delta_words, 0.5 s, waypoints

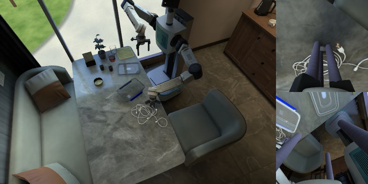R -16 1130 1216, 0 100 0, -51 0 86, 116. L 75 1456 786, 0 100 0, 86 0 -51, 20. Camera 2218, -4 84 54, 100 5 0

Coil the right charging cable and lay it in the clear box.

R right 0 tipaway 0 L right 16 down 2 away 6 cw 19 close 3
